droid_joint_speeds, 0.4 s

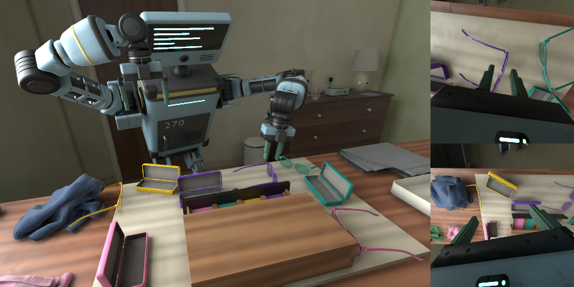R joints 159 45 -88 112 -53 106 -107, 384 -199 1135, 0 0 -100, 0 100 0, 110. L joints 133 45 -103 102 -74 80 -146, 510 203 900, -7 -14 -99, 34 93 -16, 34. Torso joints 353. Base. Camera 1085 -299 1277, -83 39 -39, 44 90 -5

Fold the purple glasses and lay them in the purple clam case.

[0.01, 0.00, 0.01, -0.01, 0.01, 0.01, 0.00, 0.00, 0.01, -0.01, -0.09, -0.01, 0.00, -0.08, -0.02, 0.69, -0.005, 0.000, 0.000, 0.000]
